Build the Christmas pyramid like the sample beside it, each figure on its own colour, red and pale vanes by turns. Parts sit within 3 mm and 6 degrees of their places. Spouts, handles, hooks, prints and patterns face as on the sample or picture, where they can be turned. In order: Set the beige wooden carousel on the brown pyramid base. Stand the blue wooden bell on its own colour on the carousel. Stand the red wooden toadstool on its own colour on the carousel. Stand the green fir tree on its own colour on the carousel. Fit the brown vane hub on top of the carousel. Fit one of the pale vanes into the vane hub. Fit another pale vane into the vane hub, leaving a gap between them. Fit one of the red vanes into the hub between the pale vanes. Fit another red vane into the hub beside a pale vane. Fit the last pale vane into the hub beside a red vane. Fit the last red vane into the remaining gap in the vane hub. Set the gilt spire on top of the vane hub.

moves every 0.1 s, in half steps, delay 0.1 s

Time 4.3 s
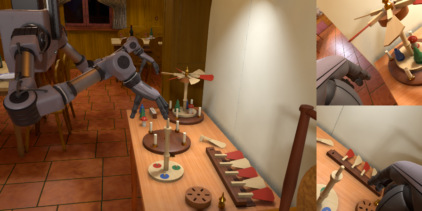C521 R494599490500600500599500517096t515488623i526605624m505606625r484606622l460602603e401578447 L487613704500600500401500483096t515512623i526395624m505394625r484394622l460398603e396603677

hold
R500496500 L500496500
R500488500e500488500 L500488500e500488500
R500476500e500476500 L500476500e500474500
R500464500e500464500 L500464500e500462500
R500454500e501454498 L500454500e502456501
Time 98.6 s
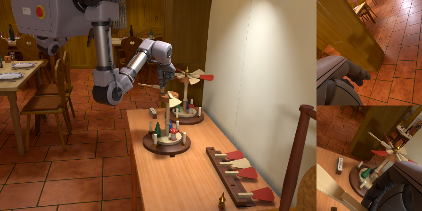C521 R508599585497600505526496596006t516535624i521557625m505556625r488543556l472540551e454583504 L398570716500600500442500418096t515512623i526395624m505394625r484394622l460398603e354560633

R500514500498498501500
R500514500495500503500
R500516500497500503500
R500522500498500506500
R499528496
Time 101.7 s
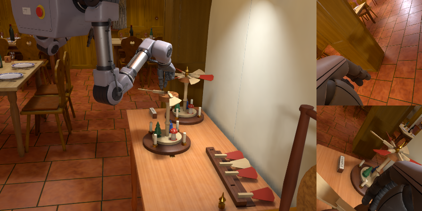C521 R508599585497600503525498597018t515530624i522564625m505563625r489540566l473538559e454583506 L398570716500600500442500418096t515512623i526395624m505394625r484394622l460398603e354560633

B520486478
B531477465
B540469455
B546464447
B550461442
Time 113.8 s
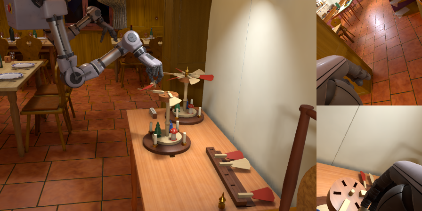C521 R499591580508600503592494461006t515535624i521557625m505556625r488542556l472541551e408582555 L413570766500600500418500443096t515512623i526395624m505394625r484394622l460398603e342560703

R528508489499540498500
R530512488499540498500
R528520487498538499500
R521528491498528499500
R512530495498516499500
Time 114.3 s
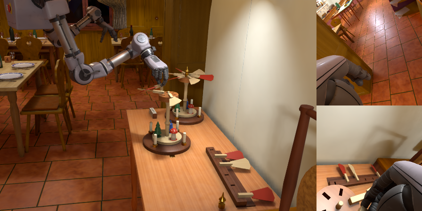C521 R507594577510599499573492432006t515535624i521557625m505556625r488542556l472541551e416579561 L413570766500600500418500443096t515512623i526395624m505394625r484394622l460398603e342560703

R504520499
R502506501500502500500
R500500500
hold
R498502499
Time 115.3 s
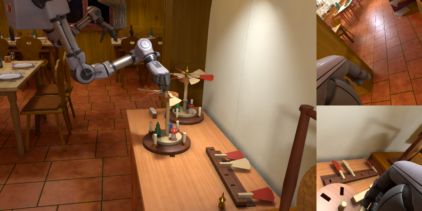C521 R509600576511599498567491426006t515535624i521557625m505556625r488543556l472541551e416579562 L413570766500600500418500443096t515512623i526395624m505394625r484394622l460398603e342560703

R500520500498500506500
R499526502498500506500
R498530501
R496532501504500501500
R494532500507500496500
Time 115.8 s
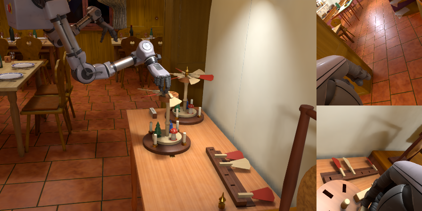C521 R509603576508600497567492426006t515535624i521556625m505556625r488543556l472541551e417579562 L413570766500600500418500443096t515512623i526395624m505394625r484394622l460398603e342560703

R494526500
hold
hold
hold
R498508501t504525490i499486494m500488494
R498502499500500500500t501509497i500495498m500496498
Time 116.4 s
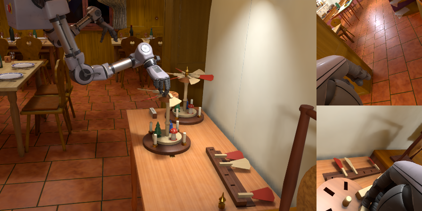C521 R509605576511599500567492426006t515535624i521556625m505556625r488543556l472541551e415580561 L413570766500600500418500443096t515512623i526395624m505394625r484394622l460398603e342560703

R498502499t500499500i500501500m500501500
hold
R500502500t500499500
R500500500i500501500m500501500
R500488500t500498500i500503500m500503500
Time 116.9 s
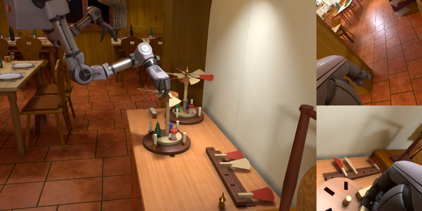C521 R509605576511599500567492426011t515532624i521558625m505558625r488543556l472541551e415580560 L413570766500600500418500443096t515512623i526395624m505394625r484394622l460398603e342560703

R499476496t500497500i500504500m500504500
R491466479
R481464457500504500500t500499500m500502500r500498504l500498504
R469472433500506500500i500501500r500497506l501497505
R462482419499508502500m500501500r500497507l501498506
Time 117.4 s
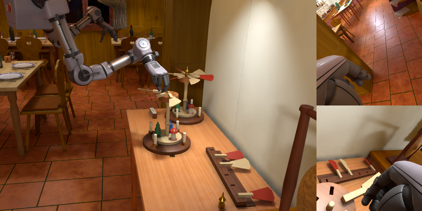C521 R506598570511599500565492425018t515530624i522563625m505562625r488542558l473539553e415580557 L413570766500600500418500443096t515512623i526395624m505394625r484394622l460398603e342560703

R461488416499508502500r500499506l500499505
R468488429499506502500r500500504
R477492450499504502500l500500502
R484496467r500500501
R492498483500502500500
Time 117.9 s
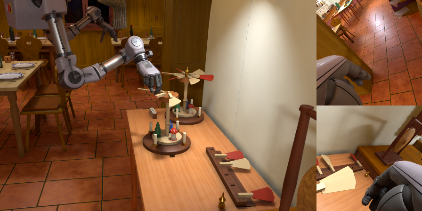C521 R498595553510599499562493422018t515530624i522563625m505563625r489540565l473538559e412578534 L413570766500600500418500443096t515512623i526395624m505394625r484394622l460398603e342560703

hold
R500500500
hold
hold
B502496500
B506488500
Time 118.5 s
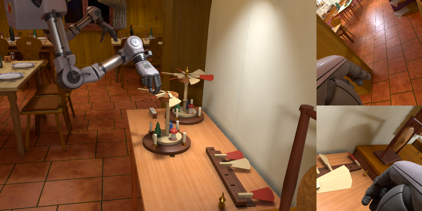C521 R497595551510599499561493421018t515530624i522563625m505563625r489540566l473538559e411578531 L413570766500600500418500443096t515512623i526395624m505394625r484394622l460398603e342560703

B511479500
B515471501
B519464501
B523457501
B526451500
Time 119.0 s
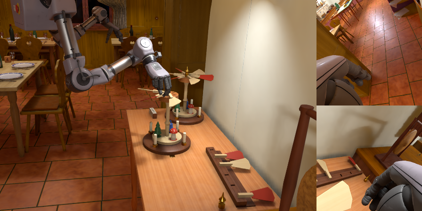C521 R510595545510599499561493421018t515530624i522563625m505563625r489540566l473538559e423578525 L426570759500600500418500443096t515512623i526395624m505394625r484394622l460398603e353560697

B528447501
B530443501
B533438501
B534436501
B534435501
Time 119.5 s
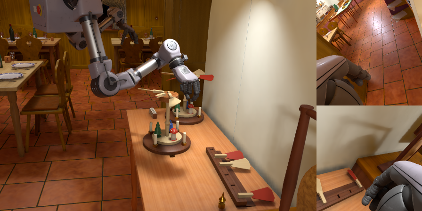C521 R540595530511599499561493421018t515530624i522563625m505563625r489540566l473538559e451578511 L455570744500600500418500443096t515512623i526395624m505394625r484394622l460398603e381560682

B534435501
B533436501
B533439501
B531443501
B528448501
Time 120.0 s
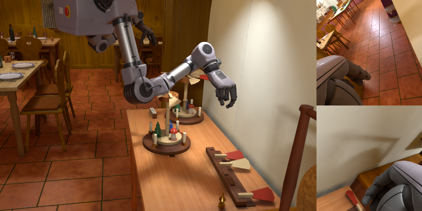C521 R573595513511599499562493422018t515530624i522563625m505563625r489540566l473538559e485578494 L487570727500600500418500442096t515512623i526395624m505394625r484394622l460398603e414560665

B524453501
B521459500
B518466500
B514473500
B510482501
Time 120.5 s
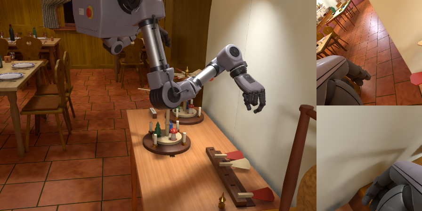C521 R596595502511599499562493422018t515530624i522563625m505563625r489540566l473538559e509578482 L509570716500600500418500442096t515512623i526395624m505394625r484394622l460398603e438560653

B505491501
hold
hold
hold
hold
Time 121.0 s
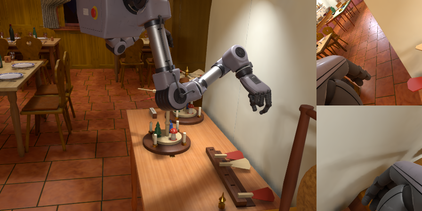C521 R599595501510599499562493422018t515530624i522563625m505563625r489540566l473538559e514578480 L512570715500600500419500442096t515512623i526395624m505394625r484394622l460398603e442560651

hold
R497510495500502500500t500496500i500505500m500505500
R494524486500506500500t500494500i501507500m500507500
R487544473499512502500
R481562464499518502500
R477576456501520502500
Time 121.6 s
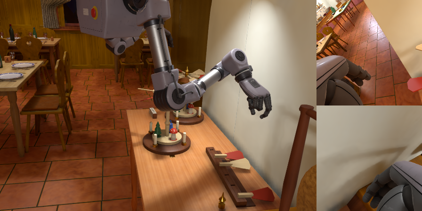C521 R598600498510599499559493419029t514525624i522569625m505569625r489540566l473538559e512577477 L512570715500600500419500442096t515512623i526395624m505394625r484394622l460398603e442560651

R476584452501522502500
R475586449501524502500
R474588451499524502500
R474588451499524502500
R475588449501524502500
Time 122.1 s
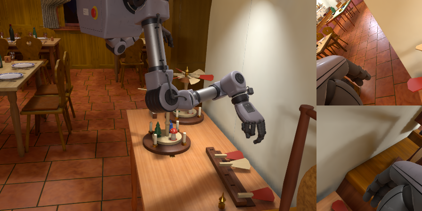C521 R591621486507600498542495409031t514524624i523570625m505570625r489540566l473538559e505576471 L512570715500600500419500442096t515512623i526395624m505394625r484394622l460398603e442560651

R475588449501522504500
R475586449499522504500
R474584451499522502500
R474586451499524502500
R480582459499518502500
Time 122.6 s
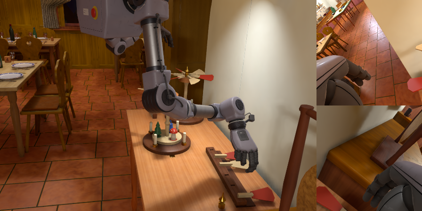C521 R585644473504600497522496403031t514524624i523570625m505570625r489540566l473538559e503576470 L512570715500600500419500442096t515512623i526395624m505394625r484394622l460398603e442560651

R487574473502514501500
R494554486
R498536493500504500500
R501516498
hold
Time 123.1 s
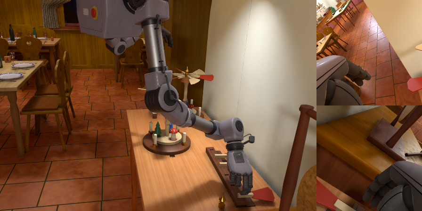C521 R581660467503600497512497401031t514524624i523570625m505570625r489540566l473538559e505578475 L512570715500600500419500442096t515512623i526395624m505394625r484394622l460398603e442560651

R500500500
hold
R500502500t501501500i500498500m500499500
R500510500t501504500i500495500m500495500
R500518500499498502500
R502522501i500495500m500495500
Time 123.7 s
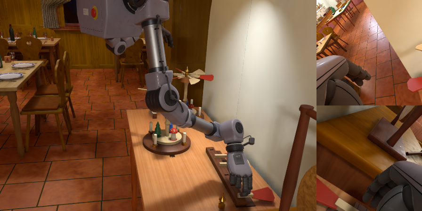C521 R581662466503600497512496401028t515525624i522568625m505568625r489540566l473538559e506578476 L512570715500600500419500442096t515512623i526395624m505394625r484394622l460398603e442560651

R501520498t500503501i500495500m500495500
R500512500i500495500m500495500
R500504500t500503500i500495500m500495500
Rt500505500i500495500m500495500
Rt500505500i500495500m500495500
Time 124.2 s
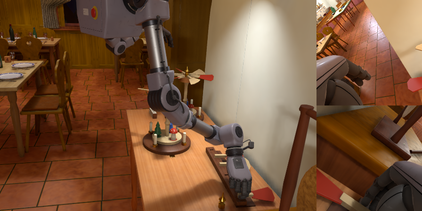C521 R581666467502600497512496401015t515530625i522560625m505560625r489540566l473538559e507579479 L512570715500600500419500442096t515512623i526395624m505394625r484394622l460398603e442560651

Rt500505500i499494500m500495500
Rt500506498i500496499m500497499
Rt502520493i499491496m500492495r500500498l500500498
Rt504531485i499485492m500486491r500500497
Rt504533484i499483492m500485491l500500497
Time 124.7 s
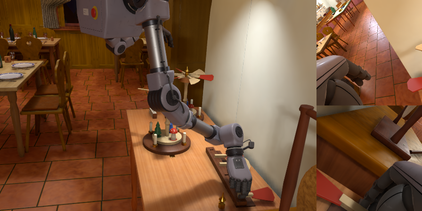C521 R581666466502600496512496401008t515533624i521557626m505557625r489540565l473538559e507579478 L512570715500600500419500442096t515512623i526395624m505394625r484394622l460398603e442560651

Rt504533484i498481492m500484491r500500497
R500492500t504532485r500500497l500500498
R499480502l500500498
R499462510501496498500r500501497l500500498
R500442523501488498500
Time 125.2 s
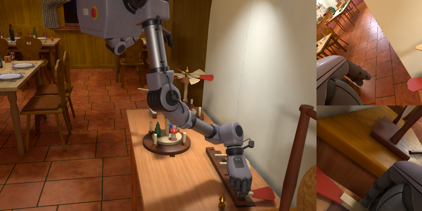C521 R581664467502600496512496401007t515535624i521557626m505556625r489540560l473538555e506578477 L512570715500600500419500442096t515512623i526395624m505394625r484394622l460398603e442560651

R499426541500478500500r500501497l500501498
R501422556500470500500
R500420566501464498500
R500422568501462498500m500484492r500501499l500501499
R502422569501462498500
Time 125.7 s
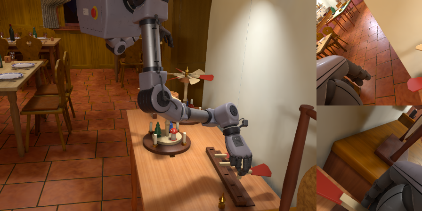C521 R582646478504600497533496406007t515535624i521557626m505556625r488541557l473539552e498578472 L512570715500600500419500442096t515512623i526395624m505394625r484394622l460398603e442560651

R502422569500462500500
R502420569501462498500r500501499l500501499
R502422567501462498500
R502420569501462498500
R501420571501462498500
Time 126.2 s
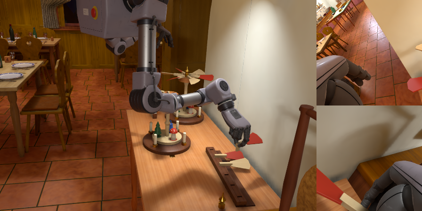C521 R582625495506600499562495422007t515535624i521556626m505556625r488543556l472540551e491579476 L512570715500600500419500442096t515512623i526395624m505394625r484394622l460398603e442560651

R502422569502462499500
R502422567502462501500
R502422567500462500500
R502422569501462498500
R500422566501464498500
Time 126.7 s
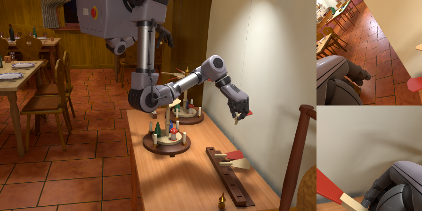C521 R583605513507600502585495447007t515535624i521556626m505556625r488543555l472540551e490582488 L512570715500600500419500442096t515512623i526395624m505394625r484394622l460398603e442560651

R502428561501466498500
R503442551501472498500
R500460537500480500500
R498476520502488501500
R500490508
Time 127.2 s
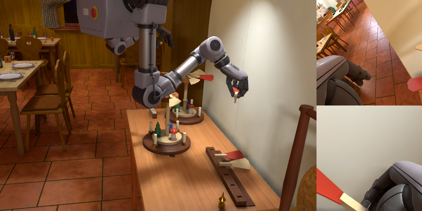C521 R583588528508600503596494472007t515535624i521556626m505556625r488543555l472540551e492583504 L512570715500600500419500442096t515512623i526395624m505394625r484394622l460398603e442560651

hold
hold
hold
B498503502
B493510509
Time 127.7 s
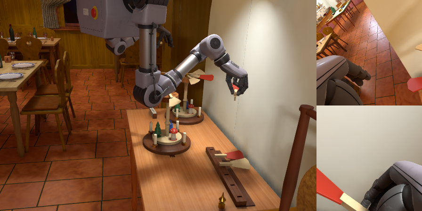C521 R583587529508600505596494474007t515535624i521556626m505556625r488543555l472540551e492583505 L512570715500600500419500442096t515512623i526395624m505394625r484394622l460398603e442560651

B486520518
B478531528
B471540536
B466546542
B462552547
